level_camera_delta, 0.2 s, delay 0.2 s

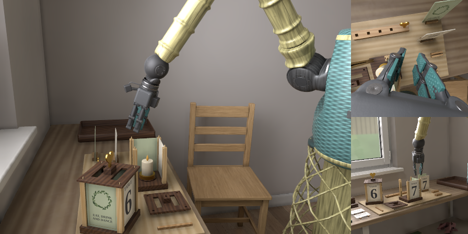R -139 324 1060, -33 94 7, 22 0 97, 28. Base. Camera 1275, 1 26 96, 100 -3 0

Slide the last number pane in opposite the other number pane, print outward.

R454509544500559500500 B500500500
